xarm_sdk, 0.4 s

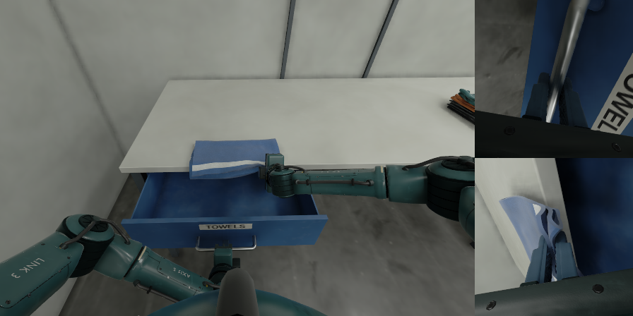R 622 -107 837, 83 3 -56, -56 0 -83, 7. L 412 36 689, 84 0 -54, 54 1 84, 14. Base. Head 0 42. Camera 114 -1 1334, 74 0 -67, 0 -100 0
right.set_servo_cartesian([622.0, -106.7, 836.5, -123.9, 0.9, -88.7])
right.set_gripper_position(55)
left.set_servo_cartesian([412.3, 36.2, 689.1, 123.0, 0.8, 90.3])
left.set_gripper_position(107)
base.move(0.0, 0.0, 0.0)
head.move(0.0, 41.9)

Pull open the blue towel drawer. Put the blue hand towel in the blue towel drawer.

right.set_servo_cartesian([621.8, -106.6, 836.8, -124.1, 0.9, -88.7])
right.set_gripper_position(33)
left.set_servo_cartesian([374.4, 35.5, 688.4, 128.1, 0.4, 90.7])
left.set_gripper_position(30)
base.move(0.1, 0.0, 0.0)
head.move(0.0, 41.8)
